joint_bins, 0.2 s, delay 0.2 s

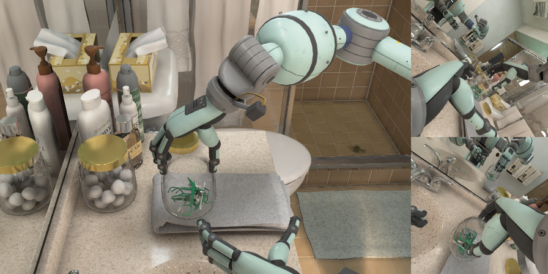R joints 107 50 -93 95 74 -74 50, 635 -258 176, -1 0 -100, 100 -4 -1, 70, tips 16 6 125, 21 90 126, 3 92 125, -13 85 122. L joints 56 24 -69 108 3 -25 146, 538 -147 153, -2 -100 1, -100 2 0, 96, tips 15 24 116, 21 -126 110, 4 -118 118, -12 -118 114. Torso joints 384. Camera 635 342 688, -4 -80 -60, -100 5 1

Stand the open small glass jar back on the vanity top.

119 102 132 79 131 136 105 145 128 128 128 128 128 128 128 128 128 128 128 128 128 128 128 128 128 128 128 255 128 128 128 128 130 129 128 128 128 128 128 128 128
